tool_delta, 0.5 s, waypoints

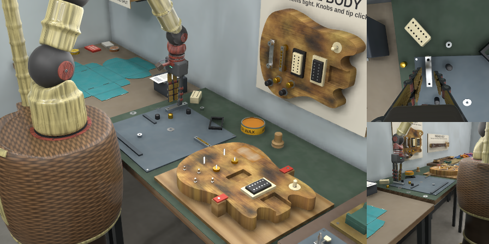R -46 822 1728, -3 100 7, 58 8 -81, 34. Base. Camera 1695, -1 47 88, 100 2 0

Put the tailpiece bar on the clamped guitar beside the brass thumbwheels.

R502502500501500500500 B500500500
